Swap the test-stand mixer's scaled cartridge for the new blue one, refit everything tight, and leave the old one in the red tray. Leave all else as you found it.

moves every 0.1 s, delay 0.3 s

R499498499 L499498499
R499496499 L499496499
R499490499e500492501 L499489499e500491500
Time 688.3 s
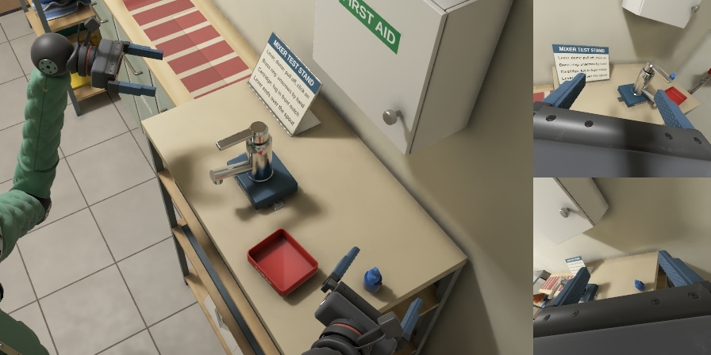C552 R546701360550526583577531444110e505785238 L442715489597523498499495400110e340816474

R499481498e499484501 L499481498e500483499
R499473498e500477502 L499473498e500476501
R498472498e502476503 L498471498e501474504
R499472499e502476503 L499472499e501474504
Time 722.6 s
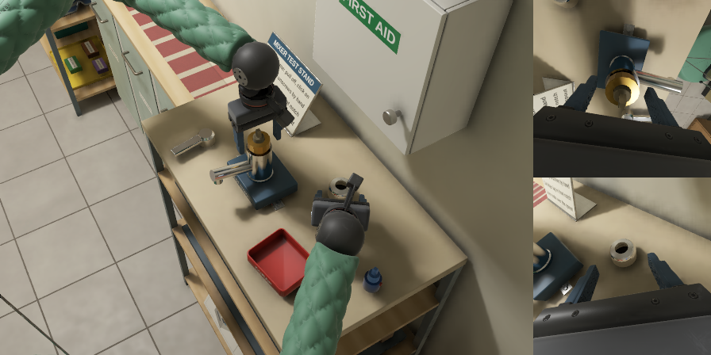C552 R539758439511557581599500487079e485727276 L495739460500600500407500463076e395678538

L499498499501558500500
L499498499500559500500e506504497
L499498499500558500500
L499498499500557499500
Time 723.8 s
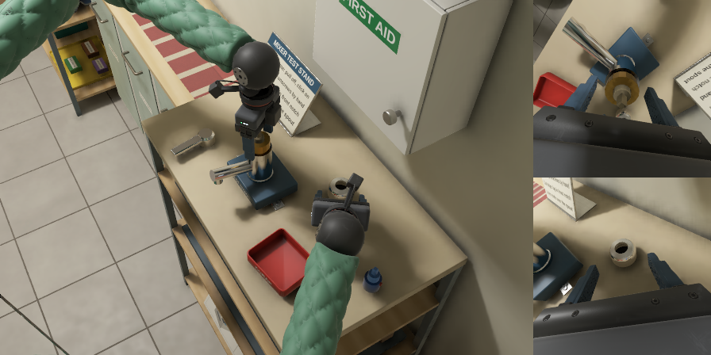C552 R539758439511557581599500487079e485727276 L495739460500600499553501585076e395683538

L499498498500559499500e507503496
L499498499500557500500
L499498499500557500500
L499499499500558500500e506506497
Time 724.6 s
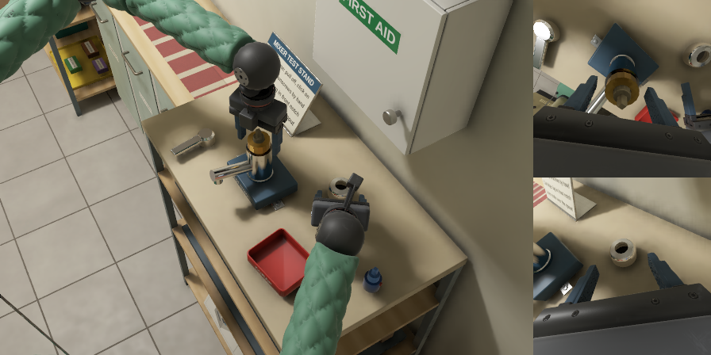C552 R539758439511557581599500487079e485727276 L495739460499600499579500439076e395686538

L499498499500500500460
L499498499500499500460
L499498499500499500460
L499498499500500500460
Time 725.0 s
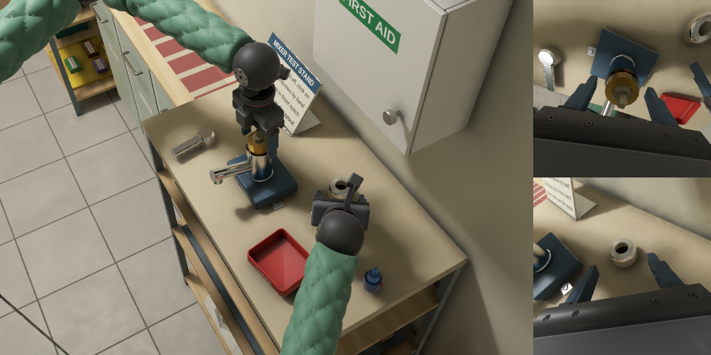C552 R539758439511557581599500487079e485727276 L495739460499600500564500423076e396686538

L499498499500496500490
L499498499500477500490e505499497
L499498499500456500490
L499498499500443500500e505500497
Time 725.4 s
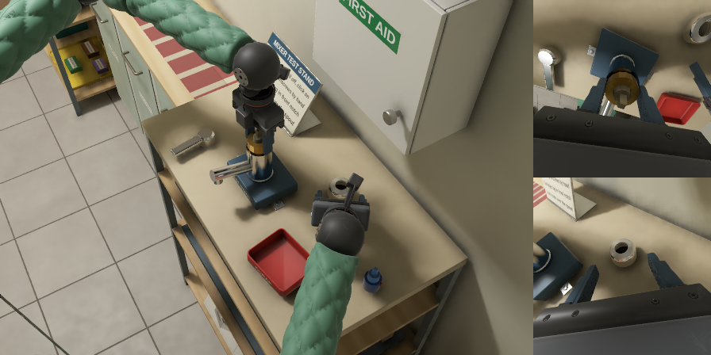C552 R539758439511557581599500487079e485727276 L495739460499600500565500424048e395686538

L499498499500442500500
L499498499500443500500e505500497
L499498499500442500500
L499498499500442500500e506497496
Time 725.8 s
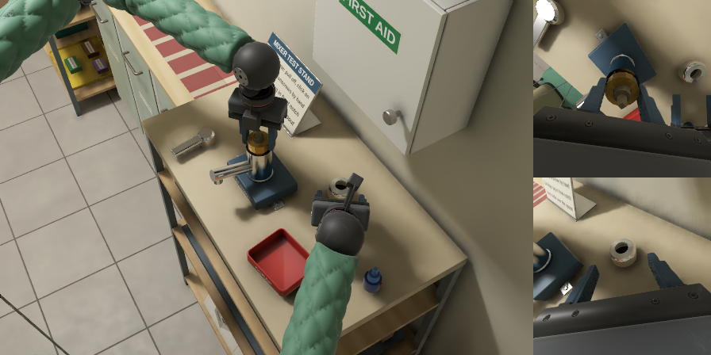C552 R539758439511557581599500487079e485727276 L495739460500600500597500477048e395685538

L499498499500441500500
L499498498500441500500e506498496
L499498498499441500500
L500498498499441500500e506498496
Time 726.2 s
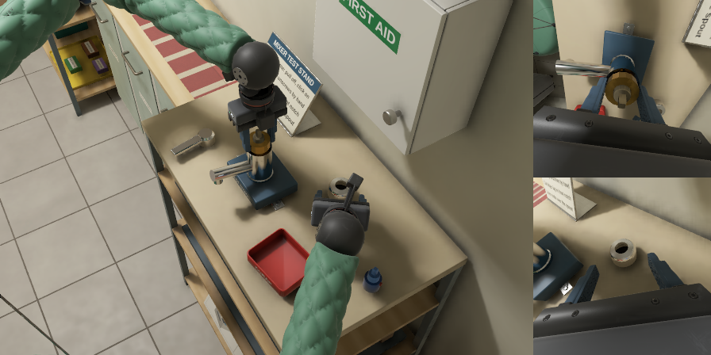C552 R539758439511557581599500487079e485727276 L495739460500600500583500556048e395684538

L499498499499441501500
L500498499499442501500e505498497
L500498499499441500500
L500498499499441500500e506499496
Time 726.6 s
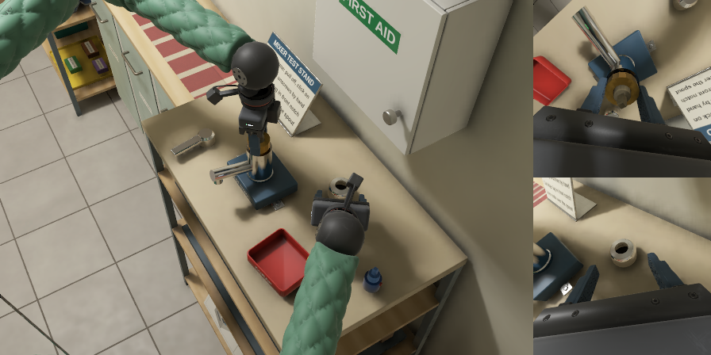C552 R538758439511557581599500487079e485727276 L495739460501600500514500599048e395683538

L500498499499442500500
L500498499499442500500e505500497
L500498499500442499500
L500498499500441499500e504496497
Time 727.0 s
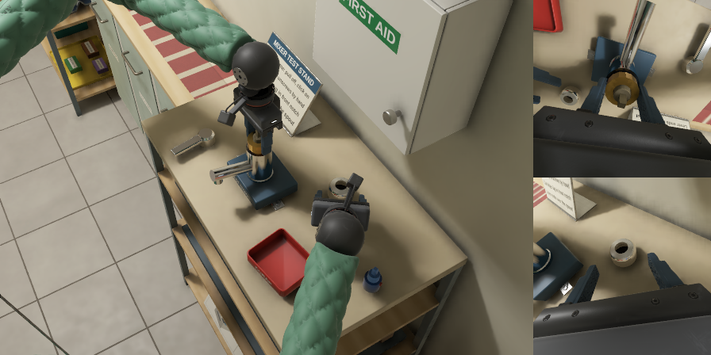C552 R539758439511557581599500487079e485727276 L495739460500600500436500577048e395681538

L500498499500441500500
L500498499500442500500
L500498499500446500528e505498497
L499498499500466500500
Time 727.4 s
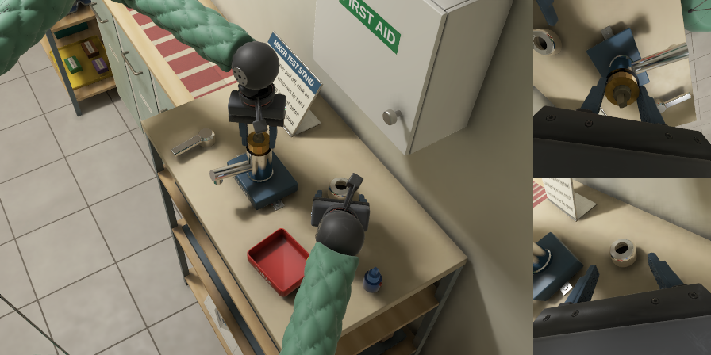C552 R538758439511557581599500487079e485727276 L495739460500600500400500503048e395679538

L499498499500487500500
hold
hold
hold
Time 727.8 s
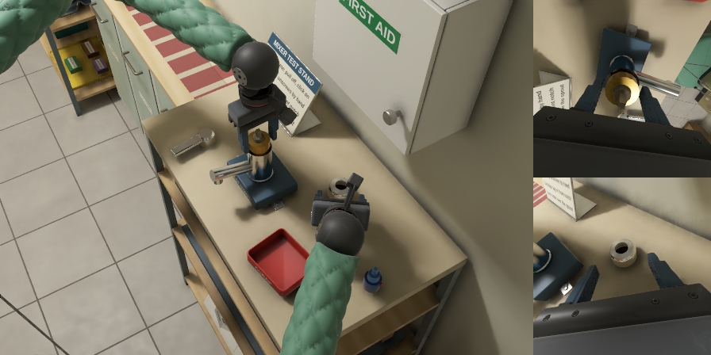C552 R539758439511557581599500487079e485727276 L495739460500600500417500445069e395677537

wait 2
L500499499500523500500
L500499499500546499500e507508497
L499499499500557499500
L498498499500558499500e506506497
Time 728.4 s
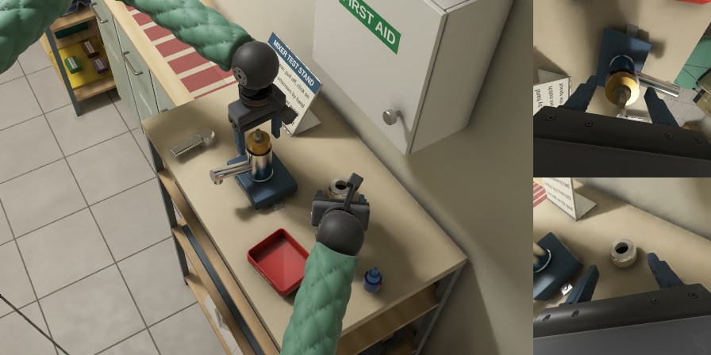C552 R538758439511557581599500487079e485727276 L495739460500600500417500444076e394677537

L499498499501558500500
L499497498501559500500e508505496
L499498498500558500500
L499498499500559499500e506505497
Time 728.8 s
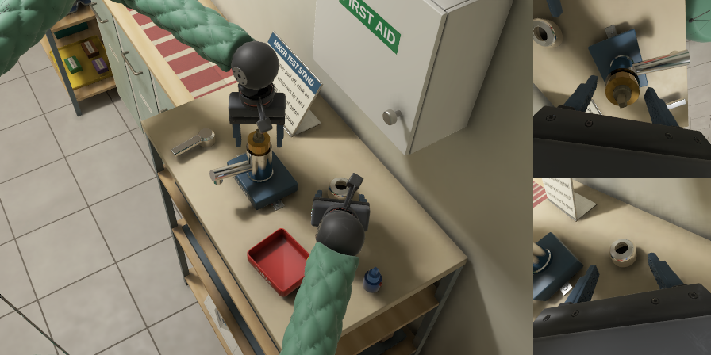C552 R539758439511557581599500487079e485727276 L495739460501600499401501514076e394680538

L499499499500559499500
L499499499500559500500
L499499499501558500500e507507497
L500498499501558499500
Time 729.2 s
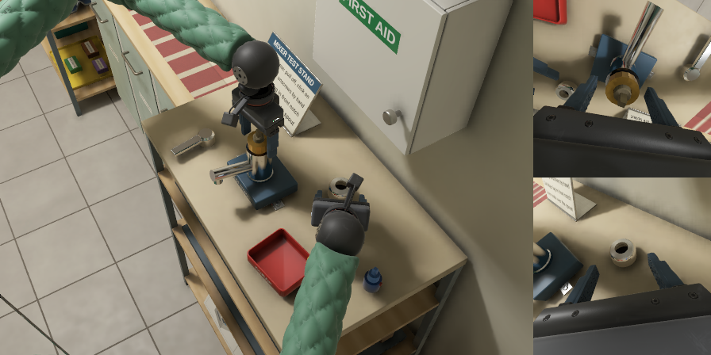C552 R539758439511557581599500487079e485727276 L495739460500600499444501583076e394681538

L499498498500559499500e506505497
L498499499500558500500
L499498499501557500500e506505497
L499498499501558500500
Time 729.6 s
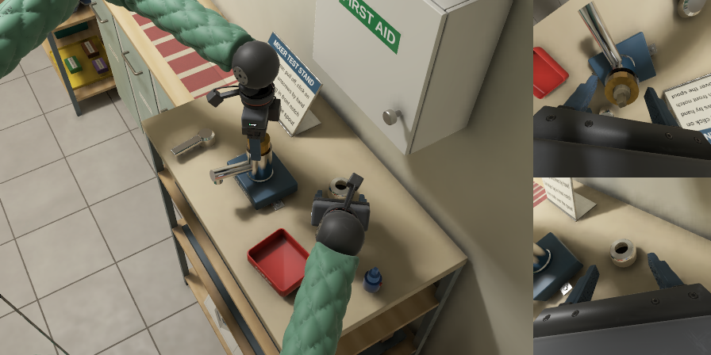C552 R539758439511557581599500487079e485727276 L495739460500600499525501597076e395683538

L500498498500559500500e508505496
L499498499500559500500
L499498499500559499500e507504496
L499499499500558499500
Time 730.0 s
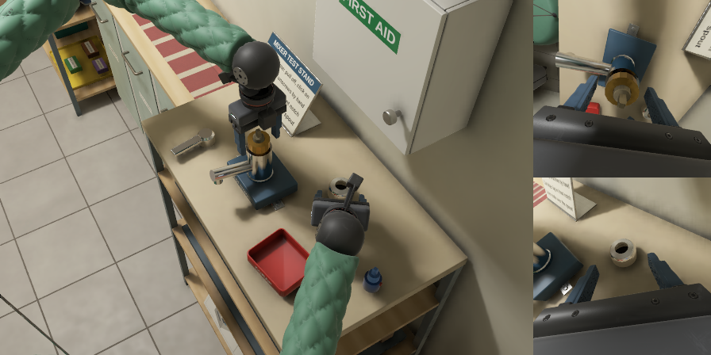C552 R538758439511557581599500487079e485727276 L495739460500600499588501548076e395684538

L499498499500558499500e507505496
L499498499501553500500
L499498499501535500500
L499499498500514500500
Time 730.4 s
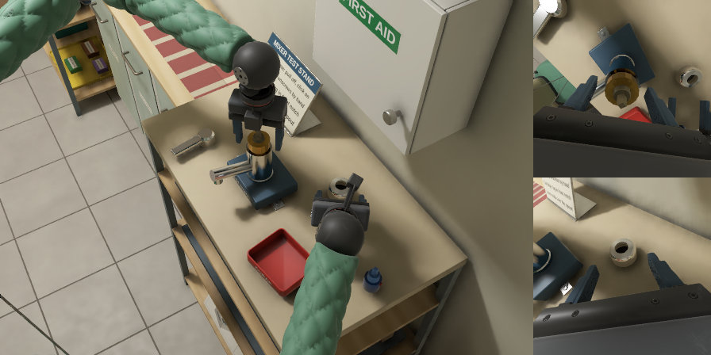C552 R538758439511557581599500487079e485727276 L495739460500600499594500465076e395685538

hold
L499498499500500499460
L499498499500500499460
L499498499500500500460
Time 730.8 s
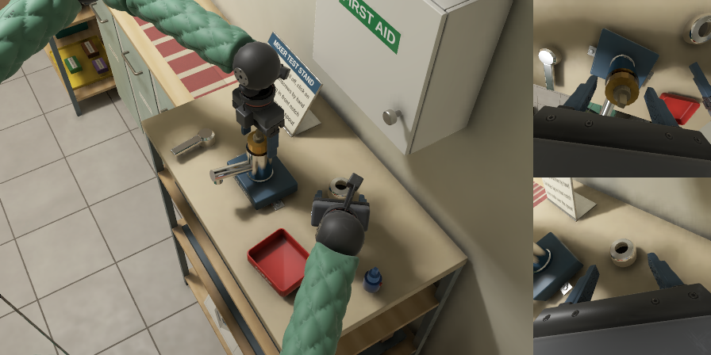C552 R539758439511557581599500487079e485727276 L495739460499600500565500424076e396686538

L499498499500500500460
L499498499500500500460
L499498499500500500490
L499498499500496500490
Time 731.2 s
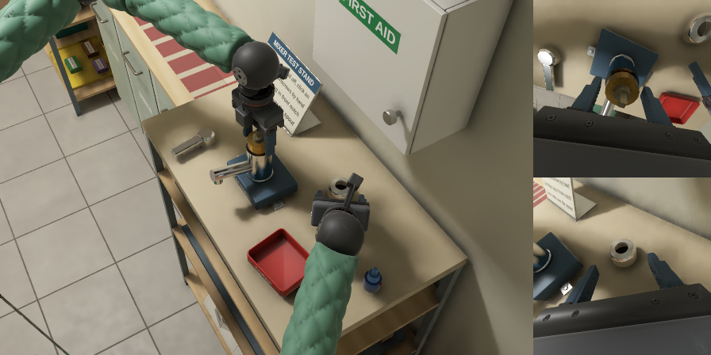C552 R538758439511557581599500487079e485727276 L495739460500600500564500424052e395686538

L499498499500476500490e506498496
L499498499500455500500
L499498499500444501500
L499498499500442501500e507501496
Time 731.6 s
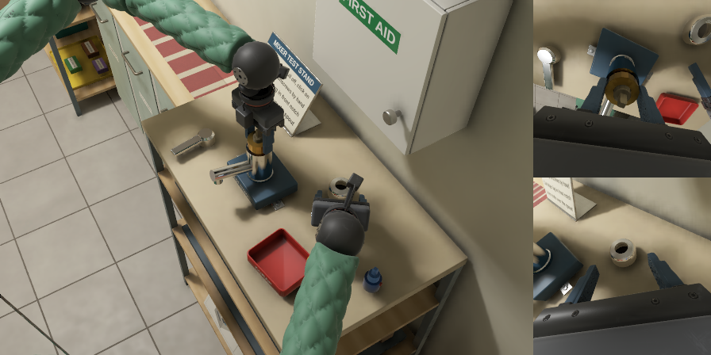C552 R539758439511557581599500487079e485727276 L495739460500600500568500427048e395686538

L499498499500442501500
L499498499500442501500e506498496
L499498499499442501500
L499498499499442501500e506498496
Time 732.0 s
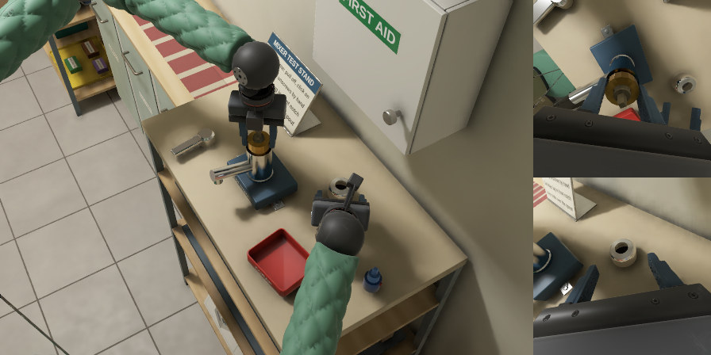C552 R539758439511557581599500487079e485727276 L495739460500600500600500498048e395685538

L499498499499442501500
L499498499499442501500e506498496
L499498499499442501500
L499498498499441501500
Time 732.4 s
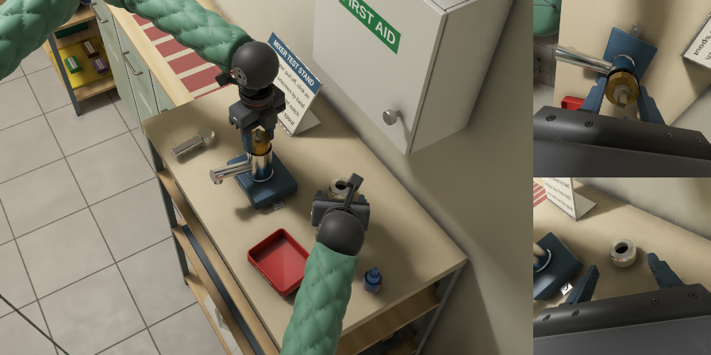C552 R539758439511557581599500487079e485727276 L495739460500600500569500572048e395684538

L499498499499442500500e505499497
L500498499499441500500
L500498499499442500500e505498497
L500498499499441500500
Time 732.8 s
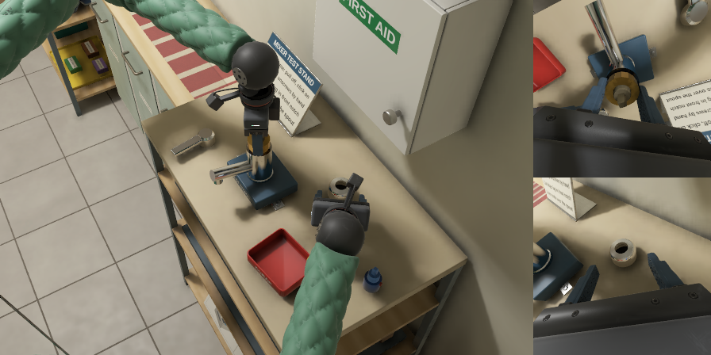C552 R539758439511557581599500487079e485727276 L495739460500600500493500600048e395682538

L500498499499442500500e503498498
L500498499499442499500
L500498499499441499500e503498498
L500498499499441499500
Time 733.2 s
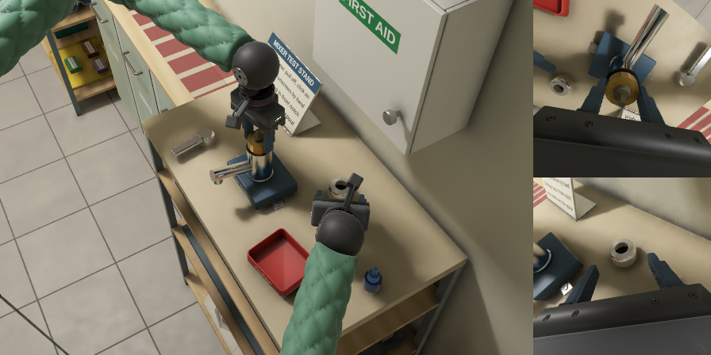C552 R539758439511557581599500487079e485727276 L495739460500600500421500562048e395680538

L500498499500442499500e505498497
L500498499500446499528
L500498499500465499500
L499498499500485499500
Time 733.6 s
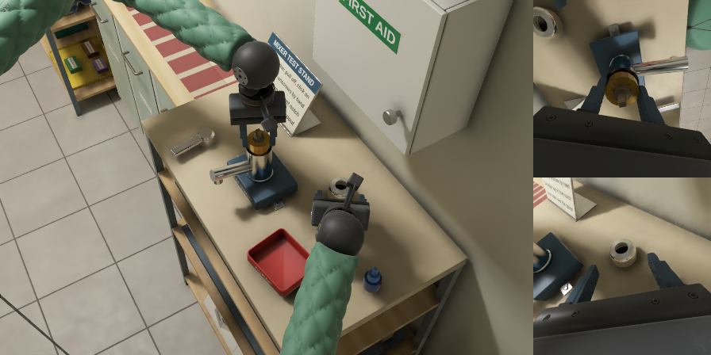C552 R539758439511557581599500487079e485727276 L495739460500600500401500483048e395679538

hold
hold
hold
L499499498500523500500e507502496
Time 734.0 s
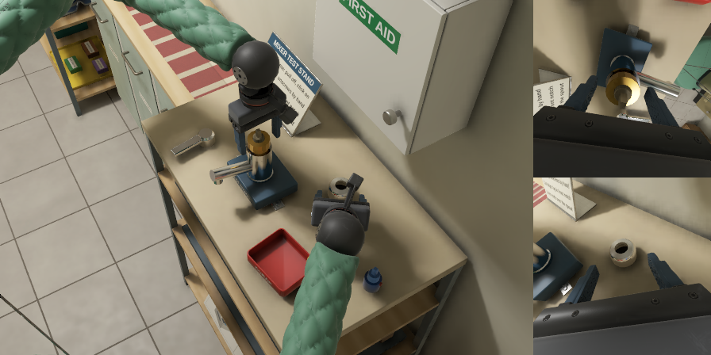C552 R539758439511557581599500487079e485727276 L495739460501600500417500444076e394678538

L500499498500546500500
L500498499500557500500
L499498499500557500500e507507497
L499499499501558499500
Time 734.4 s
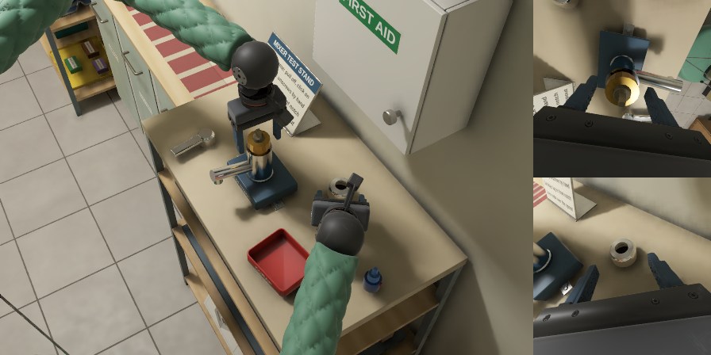C552 R539758439511557581599500487079e485727276 L495739460501600500407500463076e394678538

L499498499500558499500e506505497
L499498499500558500500
L499498499500557500500e505506498
L499499498500558499500
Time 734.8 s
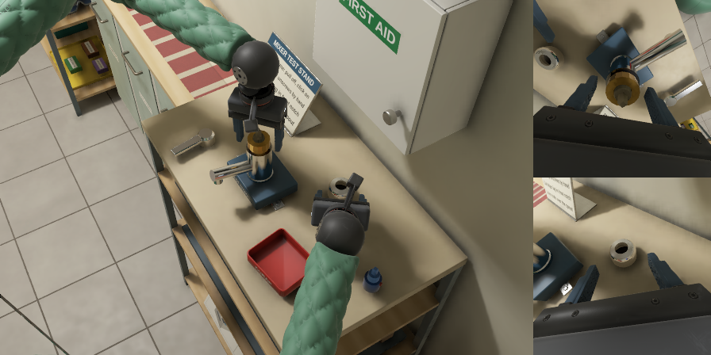C552 R539758439511557581599500487079e485727276 L495739460501600499410501543076e395680538

L499499499501558499500e505506498
L499498499501558500500
L499497499501557500500e508506496
L499498498500558500500
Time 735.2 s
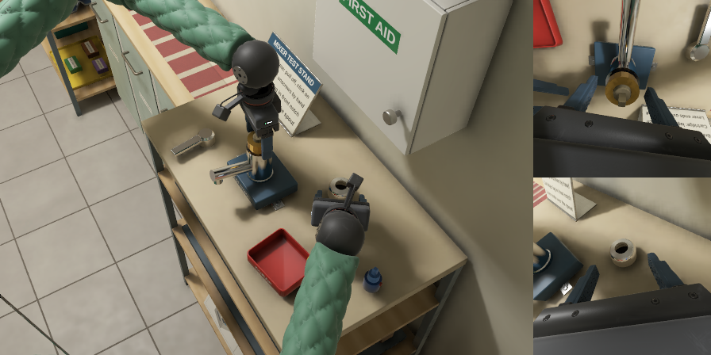C552 R539758439511557581599500487079e485727276 L495739460501600498471502596076e394681538

L499499499500557500500e505505498
L499499499500558500500
L499498499500559499500e507504496
L499498498500557499500
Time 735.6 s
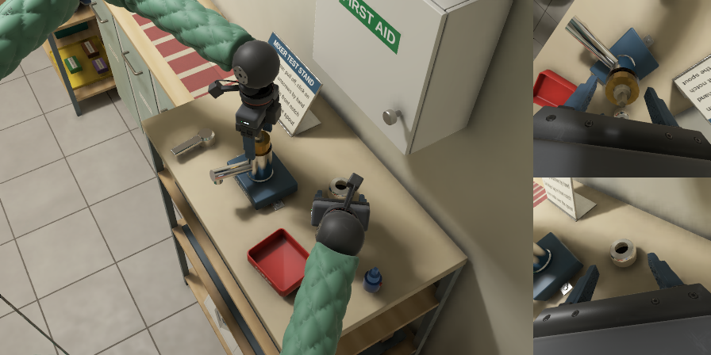C552 R539758439511557581599500487079e485727276 L495738460500600499550501587076e395683538

L499498499500557499500e506506497
L499498499501558500500
L499498499501558500500e506504497
L499498498500558499500
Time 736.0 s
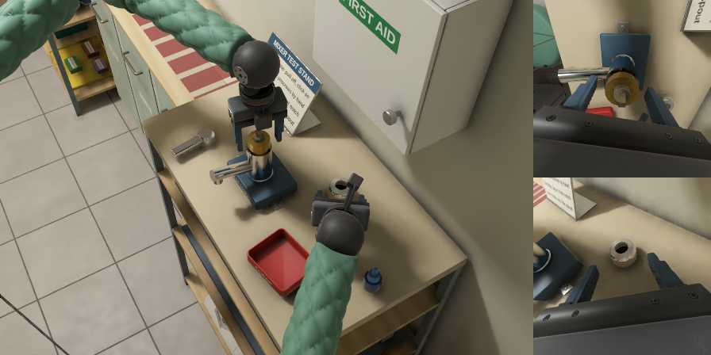C552 R539758439511557581599500487079e485727276 L495738460500600499598500522076e395684538

L499498499500554499500e506506497
L499499499500534500500
L499499499500514500500
hold
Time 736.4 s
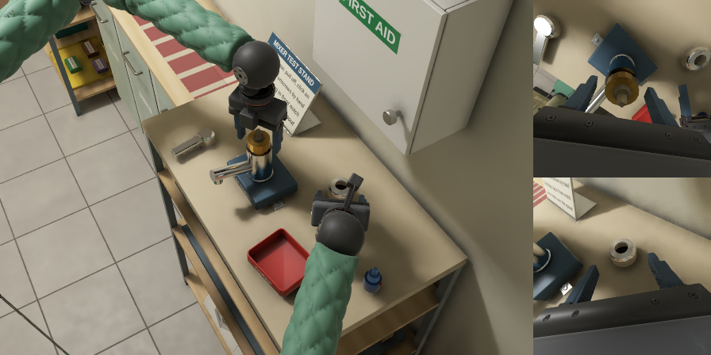C552 R539758439511557581599500487079e485727276 L495738460500600499582500443076e395686538

L500498499500500500460
L500498499501500500460
L499498499501500500460
L499498498500500500460
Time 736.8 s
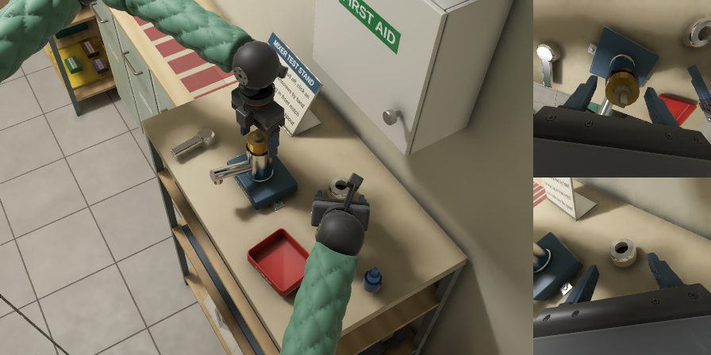C552 R539758439511557581599500487079e485727276 L495739460500600499568500427076e395686538

L499498498500496500490
L499498498500477500490e505500497
L499498498500456500490
L499497498500445500500e506499496
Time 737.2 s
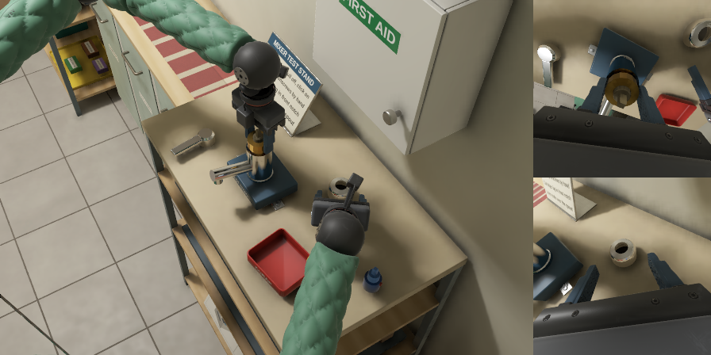C552 R539758439511557581599500487079e485727276 L495739460499600500568500427048e396686538

L499497498500443500500
L499497498500442500500e505499497
L499497498500442500500
L499497498500443500500e506498496
